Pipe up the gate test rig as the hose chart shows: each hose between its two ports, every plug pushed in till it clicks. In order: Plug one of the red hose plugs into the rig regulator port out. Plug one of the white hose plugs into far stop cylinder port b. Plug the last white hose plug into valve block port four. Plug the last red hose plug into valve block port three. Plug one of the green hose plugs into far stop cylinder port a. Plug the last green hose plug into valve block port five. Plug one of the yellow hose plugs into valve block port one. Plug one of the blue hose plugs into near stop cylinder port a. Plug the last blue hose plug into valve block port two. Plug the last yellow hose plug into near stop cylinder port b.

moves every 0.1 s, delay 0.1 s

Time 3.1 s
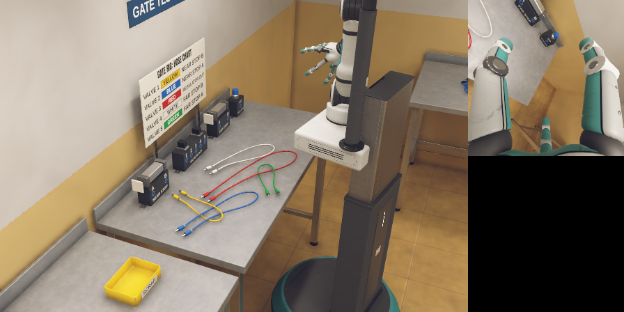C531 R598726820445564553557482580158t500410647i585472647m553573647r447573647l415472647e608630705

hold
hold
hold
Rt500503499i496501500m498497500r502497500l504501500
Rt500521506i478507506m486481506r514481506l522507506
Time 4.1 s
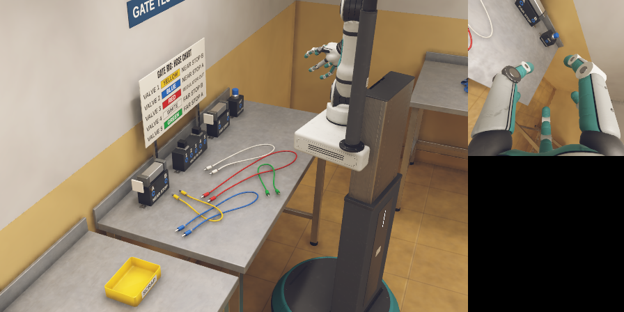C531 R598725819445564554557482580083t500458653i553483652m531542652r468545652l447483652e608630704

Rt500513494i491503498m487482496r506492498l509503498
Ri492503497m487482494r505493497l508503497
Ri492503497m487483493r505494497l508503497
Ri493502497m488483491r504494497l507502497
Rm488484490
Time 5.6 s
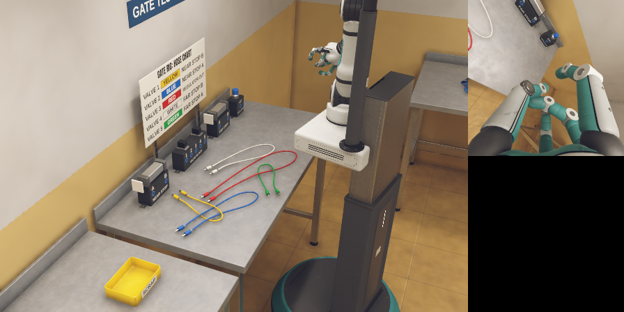C531 R598725819445564554557482580017t500495644i537488647m488484611r486520646l463488647e608630704

Rm499499492
Rm500500493
Rm500501493
Rt500509494m501501493r506492500
Rt500524477m501501494r509487494
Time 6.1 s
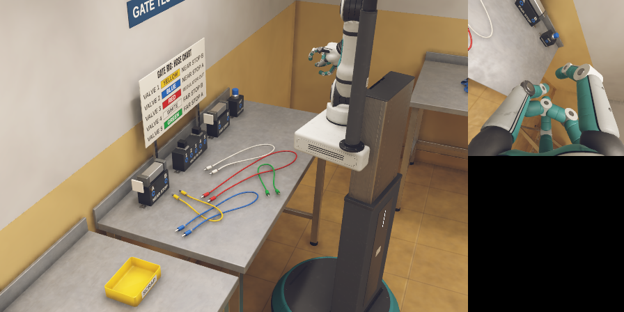C531 R598725819445564554557482580015t500498643i537488647m487483597r487518647l463488647e608630704

Rt500530465r511484489
Rt500522469r511485488
Rt500516475r511486488
Rt500514477r511487487
Rr511488486
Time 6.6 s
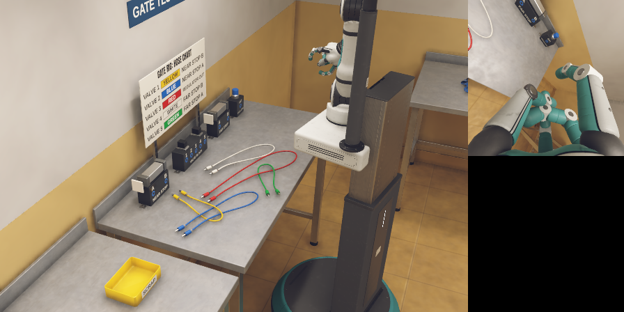C531 R598725819445564554557482580010t500516622i537488647m487485589r497501636l463488647e608630704

Rt500512478r511489485
Rt500510481r510489485
Rr510489484
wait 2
Ri491503502r509489484l509503502
hold
Ri491503502l509503502
Ri491503501r510490484l509503501
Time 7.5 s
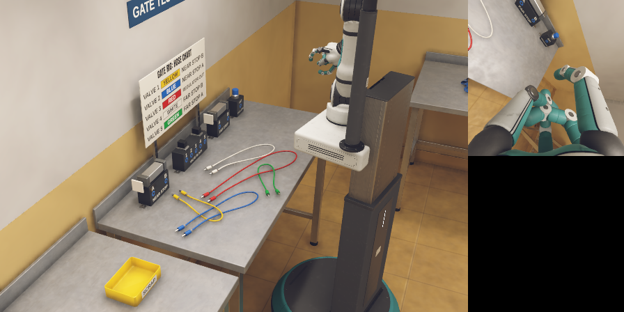C531 R598725819445564554557482580011t500518616i530490649m487485589r500497630l470490649e608630704

Ri489503499l511503499
Ri487504498r509489484l513504498
Ri489503497l511503497
hold
Ri497501499l503501499
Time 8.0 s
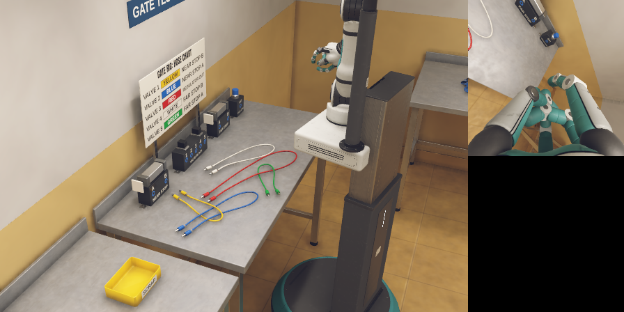C531 R598725819445564554557482580011t500518615i515495647m487485589r501497630l485495647e608630704

hold
hold
R494504495498496499500
R487508488496491499500r509489484
R481511483494487498500
R477513480492484497500
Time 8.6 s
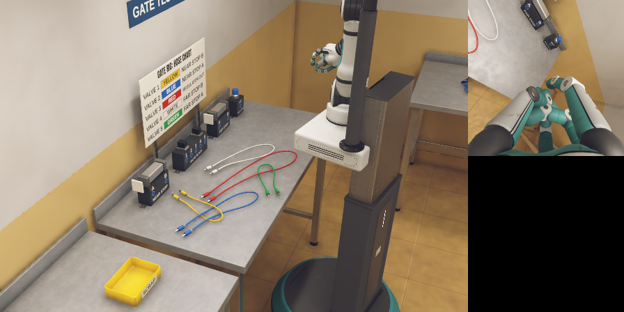C531 R595727817443566548552484584011t500519615i514496647m487486590r501497631l487496647e608629705

R475514479492483497500
R476515479492483496500
R476515478493483495500
R475515478494483495500
R475514478494483495500
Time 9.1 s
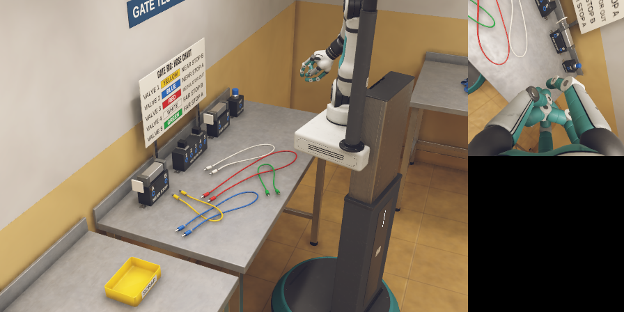C531 R582735805438575520523493597011t500519614i513496647m487485590r501497631l487496647e611629710

R475514479495483495500
R475514479496482495500
R475514479496482495500
R475515478497482494500
R475515478498482494500
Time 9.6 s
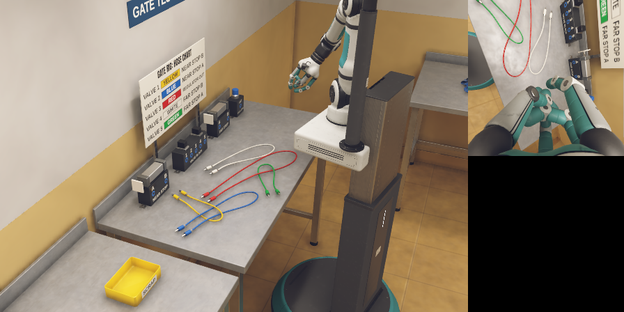C531 R567744791445583491487502599012t500519615i513496647m487485589r501497630l487496647e613628719

R476514478499483495500
R476514478499483495500
R475514477500482495500
R475514478501482495500
R475514478502482496500
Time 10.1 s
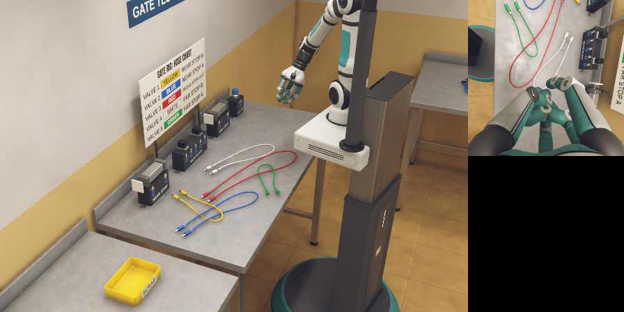C531 R553753778460588474456506590012t500519615i513496647m487485589r501497631l487496647e609628727

R475514477502482497500
R475514477503482497500
R476514477504482497500r509489484
R476514477505482498500
R476514477504482500500r509489484
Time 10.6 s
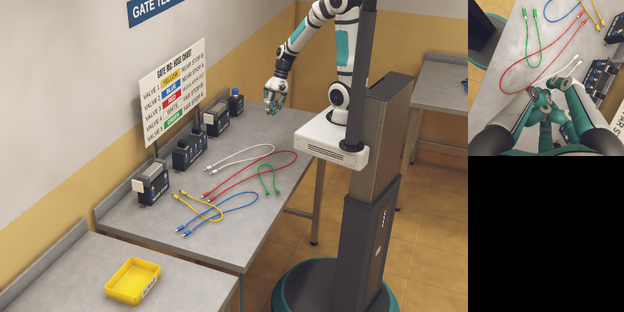C531 R541760767475592469431506572012t500519614i513496647m487485589r501497631l487496647e603629732

R476514477504482501500
R476514478505483501500
R477513478506483502500
R477514477506482502500
R477514477506482503500
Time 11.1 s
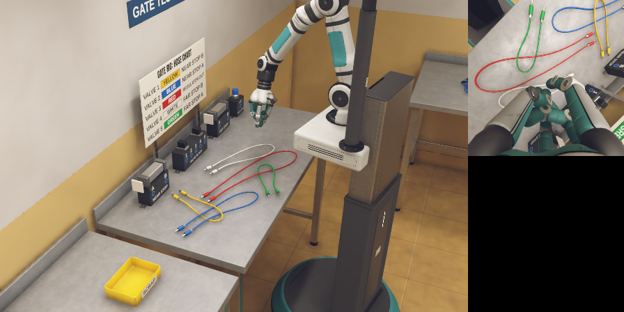C531 R527769753486595472410499543012t500519615i513496647m487485589r501497630l487496647e589632735

R477513478505483505500r509489484
R478513478505483506500
R478513478505483506500r509489484
R478513478505483506500
R479513478504483507500
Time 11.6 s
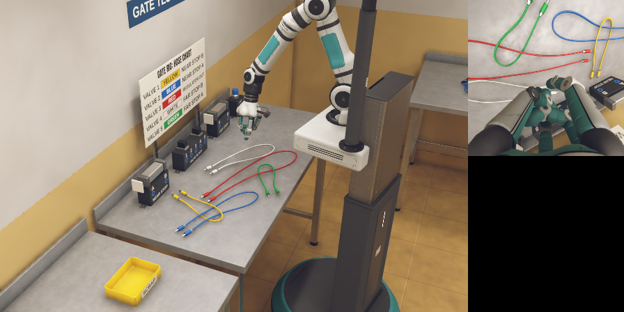C531 R513777741487596477401489511012t500519614i513496647m487485589r501497631l487496647e578636733

R479513478503484508500
R479513479503484509500
R479513479503484509500
R479513478502484510500r509489484
R479513478501484510500
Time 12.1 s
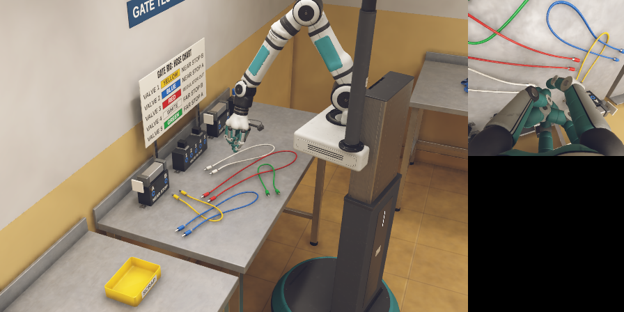C531 R502784730480596479404476482013t500519614i513496647m487485588r502496630l487496647e570639731

R479513479501484510500r509489484
R478513480500484511500
R479514479500484511500
R479514480499484511500
R480514480498485511500
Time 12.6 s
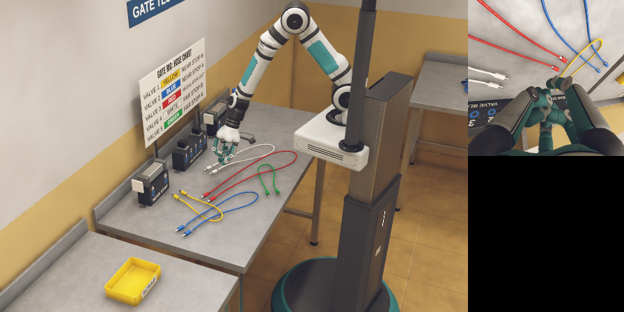C531 R489792718470591473420460455013t500519614i513496647m487485589r502497631l487496647e559646728

R480514481497486511500
R483515484497487509500r509489484
R489516489498490507500m501498505
R494514493499494504500r509489484
R498508497
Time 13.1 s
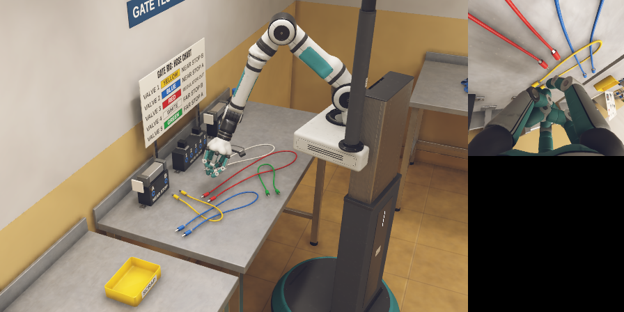C531 R479801709464585461440447440013t500519614i513496647m487485589r502497631l487496647e548656728

hold
R502499500500500501500
hold
hold
Rr509489484
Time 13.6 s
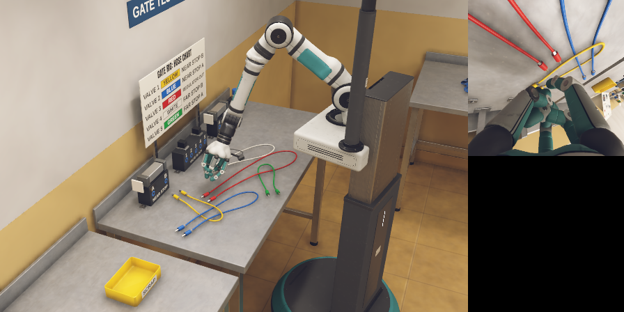C531 R478803708463584460443446439013t500519614i513496647m486485588r502496630l487496647e546659728

hold
R502498501r509489484
hold
R502498500
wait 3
R503515498500502500500
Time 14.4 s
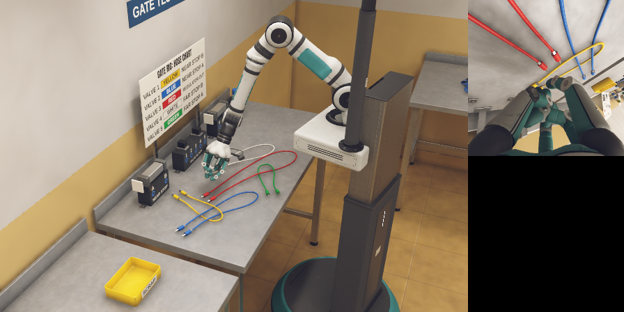C531 R478803708463584460443446439013t500519614i513496647m486485588r502496630l487496647e546658728

R504530497500504500500
R502534497
R500529498
R499522498
R499514498
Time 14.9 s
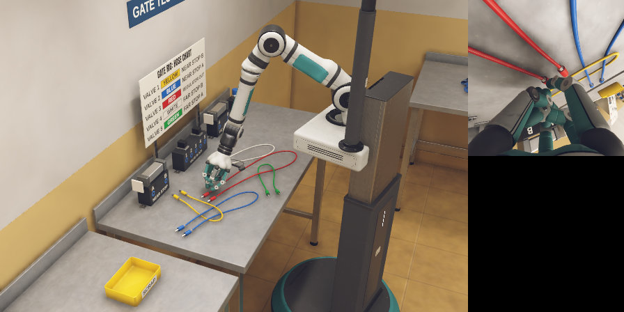C531 R479817707462584462440446441014t500520614i513496647m486485588r502496630l487496647e538670728

R499507497
R499503497
Ri501498501l499498501
R500502499i503497502l498497502
Ri504495503l496495503
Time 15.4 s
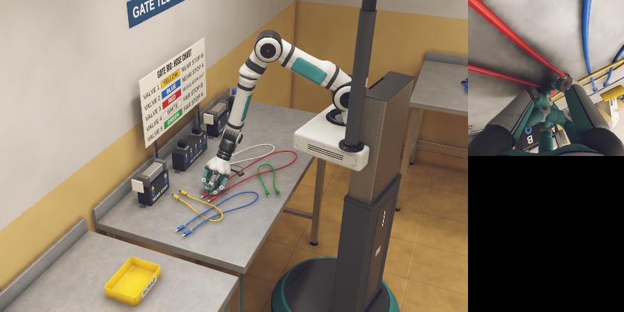C531 R478820706461584462441446441014t500520613i512497646m486485589r502496631l488497646e536672727

Ri505494504l495494504
Ri491500498l509500498
Ri482504488r509489484l518504488
hold
Ri485501489l515501489
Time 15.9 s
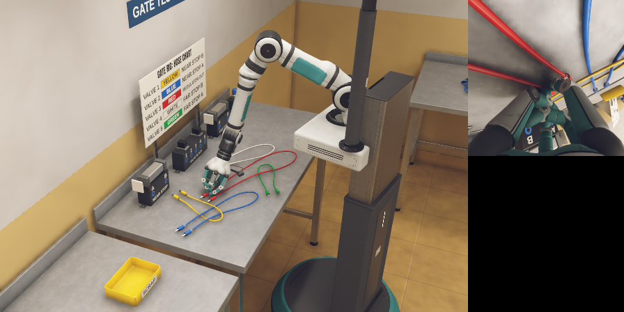C531 R477821705462584462441446441014t500520613i510500645m486485588r502496631l491500644e536672727

Ri486499491l514499491
hold
hold
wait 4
R502485500500502500500
R502470500500504500500
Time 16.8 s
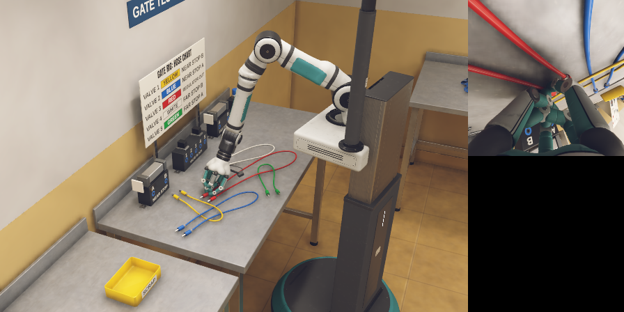C531 R478820705462584462440446441014t500520613i510499644m486485588r502496630l491499644e537670727

R501456501500507500500
R502449503500511500500
R505448511500514500500
R510453521500516500500
R514468535500516500500
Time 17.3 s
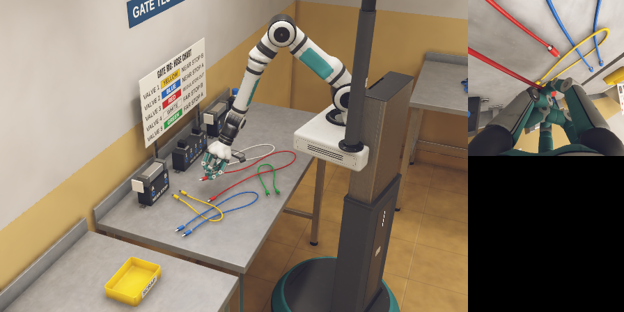C531 R478799708456584469432446451014t500520613i511498644m486485588r502496630l491498644e550654725

R517483545500516500500
R518494550500516500500
R519500551500516500500
R519502551500516500500
R519502551500516500500
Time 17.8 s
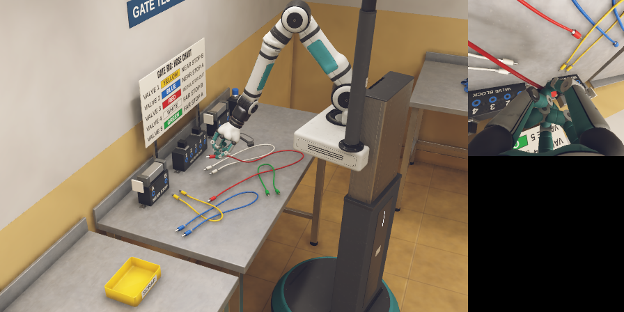C531 R487790734448584484419446477015t500520614i511498644m486485588r502496630l491498644e562645735

R519502551500516500500
R519503551501517500500
R519502551501517500500
R519502551501516500500
R519502551500516500500
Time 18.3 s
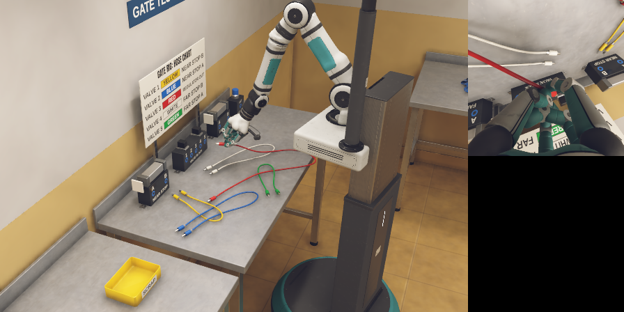C531 R496792759446584499416446499014t500520613i511498644m486485588r502496630l491498644e566645743

R518502551500516500500
R518501551501517500500
R518501551501516500500
R519502551501514500500
R519502552500512500500
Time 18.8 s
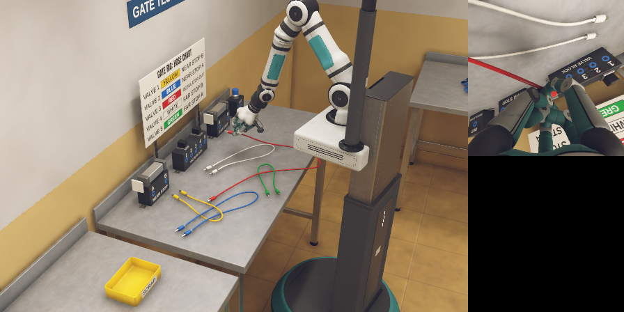C531 R506793787447584515420445524014t500520612i511498644m486485588r502496630l491498644e570647754

R518502552500508500500
R519502552501505500500
R519502552
R519501552
R519502552500500499500
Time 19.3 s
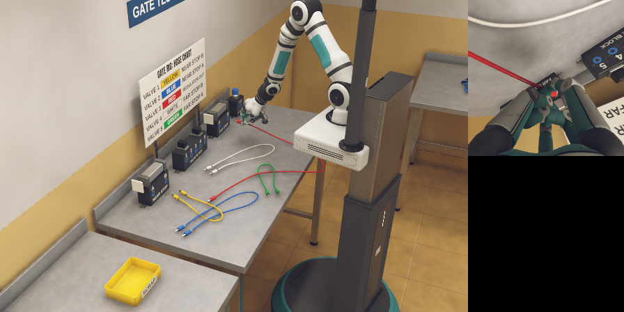C531 R515795816450584522424445534015t500520613i511498644m485485587r502496630l491498644e575651767

R519502552
R518502551
R518502551
R518502551
R519502551
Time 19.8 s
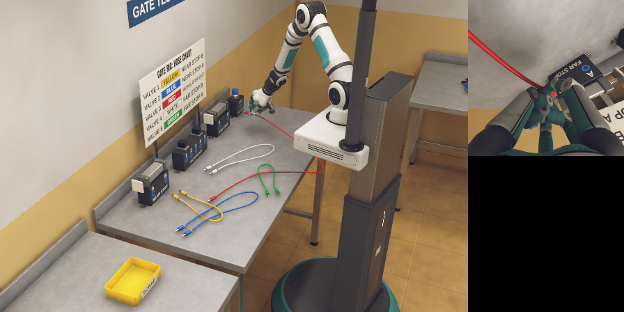C531 R526797847450584521423446534015t500520613i511498644m485485587r502496630l491498644e583661783

R518502551
R517503551
R513508550
R507515547
R495524535
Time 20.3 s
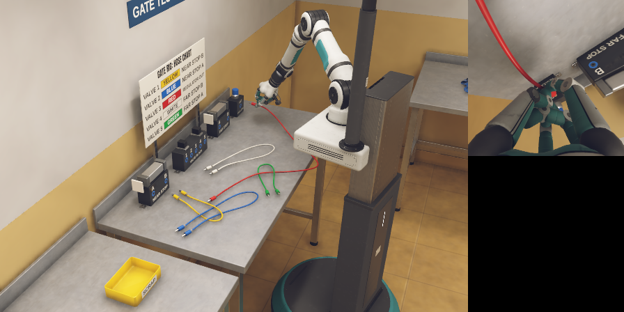C531 R534800872451584521423446534015t500520612i511498644m485485588r502496630l491498644e588672793

R484529522
R479522512
R481511507
R489502503
R497500500
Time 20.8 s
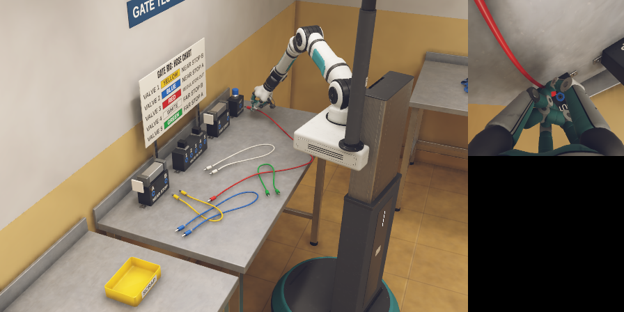C531 R526812885451584521423446534015t500520612i511498644m485485588r502496630l491498644e584690800

hold
hold
hold
hold
R499498498
hold
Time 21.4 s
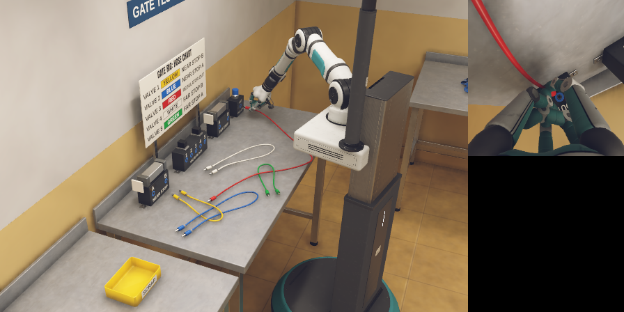C531 R526812885451584522423446534015t500520612i511498644m485485587r502496630l491498644e583691800

R500499498
hold
hold
R497495501499497498500
R494492504498494497500
R494494504499495497500
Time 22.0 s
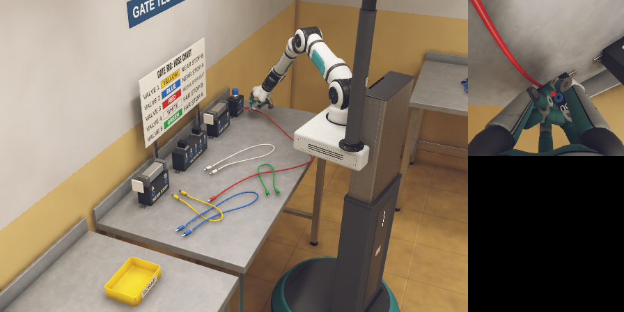C531 R525811885451585520421448532015t500520613i511498644m485484587r503495630l491498644e583692800

R496498502
R496499501
R496498501
R494498501
R493498502
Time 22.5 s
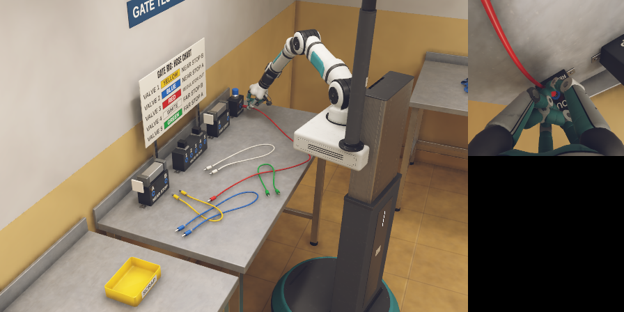C531 R523810887453586517419450530015t500521612i511498644m485485587r503495630l491498644e582694800

R493497502501500502500
R492497502501500504500
R492497503502500505500
R491497503503500507500
R491497502504500507500
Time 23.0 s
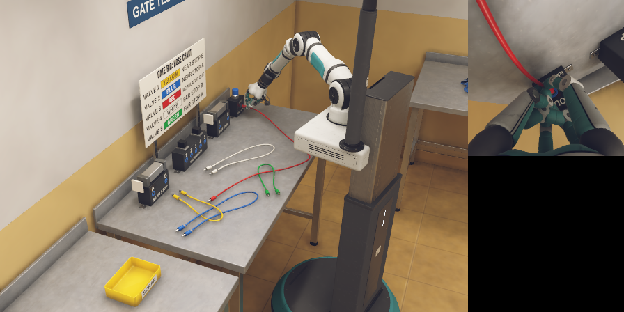C531 R520809888449584518421446530015t500521612i511493645m485485587r503496630l492493644e581695801

R491496503504500506500
R489496504502500504500
R487496505501500503500
R486496505r509489484
R485496505
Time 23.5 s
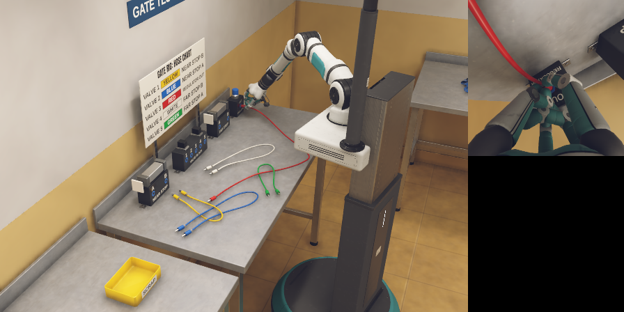C531 R518808889443579521426439528016t500521612i511486645m485484587r503495630l492486644e582696801

R485497505
hold
hold
R485497505
R483497505
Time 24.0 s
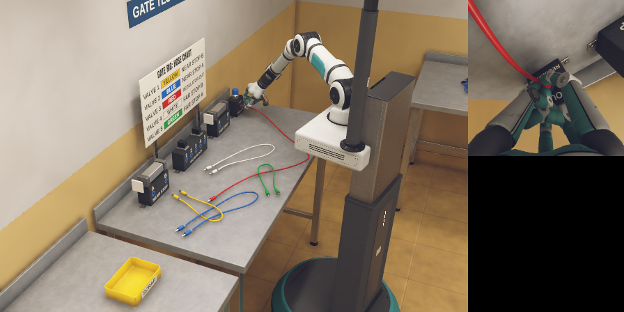C531 R517808889443580521425440528016t500521612i511483645m485484587r503495630l492483644e582696801

R484497505
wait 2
R487499504
hold
R494501501
R501504498
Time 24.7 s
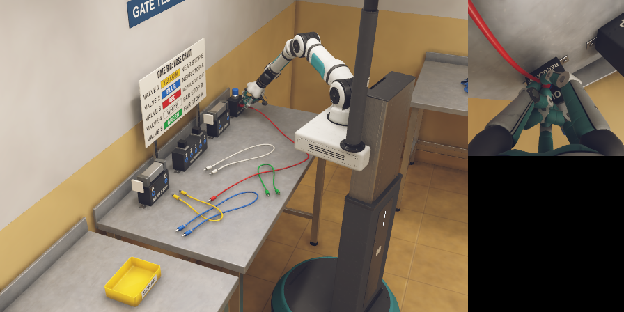C531 R516807890443580521425440528016t500521612i512482645m485484587r503495630l493482644e581697801

R507505496
R509505494
R507503495i485506491l513506492
Ri486501491l513500492
Ri486498492l513497492
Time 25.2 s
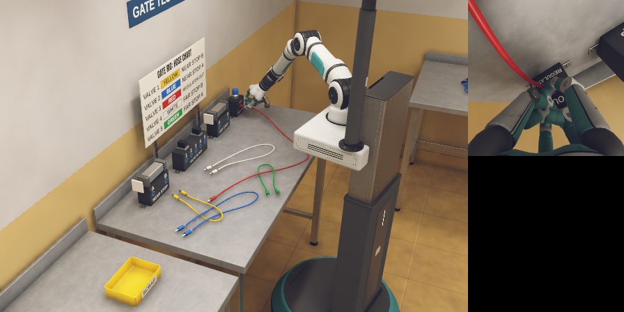C531 R519810888442579522426438527016t500521612i511497645m485484587r503495630l491498644e583694801

Ri487498493l513497493
Ri504499500l497498499
Ri509497500l491498500
Ri509497500l491498500
Ri506498500l490498500
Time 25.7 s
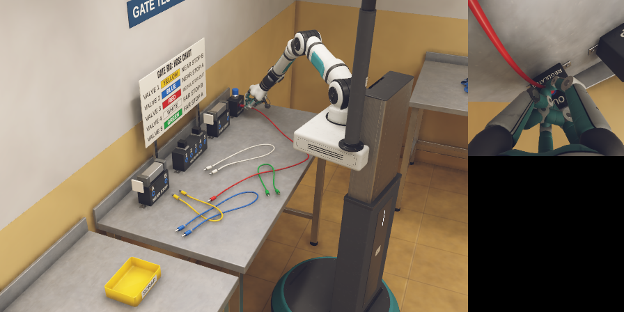C531 R520810888442578522426438527016t500521612i513496644m485484587r503495630l489496643e583694801

Ri499500501l499499502
Ri496501502l503501502
Ri495501501l506502501
Ri496501501l504501502
hold
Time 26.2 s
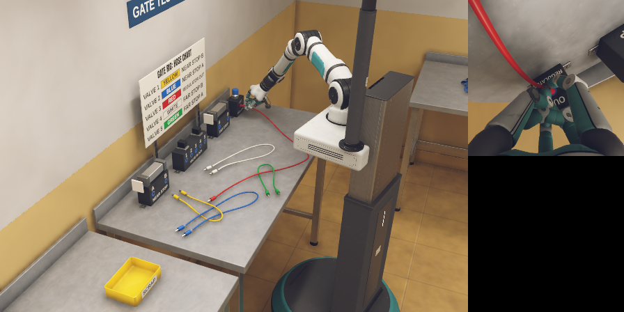C531 R520810888442578522426438527016t500521612i515495646m485484586r503495630l486496645e583694801

hold
R505487494r509489484
R509476487500499500500
R505472472500495499500r509489484
R496479456500490499500
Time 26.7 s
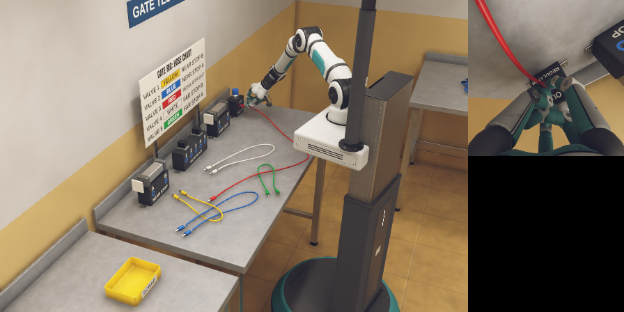C531 R522804884442579521426438526016t500521612i513496647m485484587r503495630l487496647e585684798

R488487448500487499500
R483495446499486499500
R481498447499486499500
R482499447500486499500r509489484
R482499447500485499500
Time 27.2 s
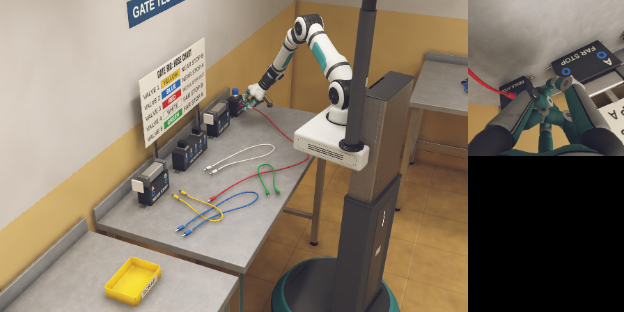C531 R514799857440580507421440508016t500521612i513496647m485484586r503495630l487496647e580672790

R482499447499485499500
R481499447499486499500
R482499447500486499500
R482499447500486499500
R482498448500486499500
